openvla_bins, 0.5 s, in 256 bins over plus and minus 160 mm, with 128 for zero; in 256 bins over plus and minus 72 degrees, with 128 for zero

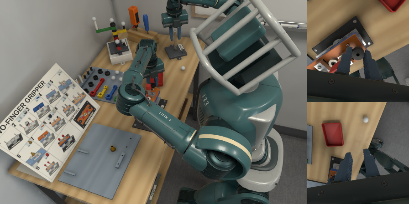R 103 -305 1154, 10 65 75, 98 -19 4, 24. L -3 -82 1135, 10 65 75, 92 -35 18, 24. Base. Camera 931, -10 -65 -75

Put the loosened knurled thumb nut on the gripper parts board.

128 128 128 128 128 128 55 103 112 80 129 132 133 45 128 128 128
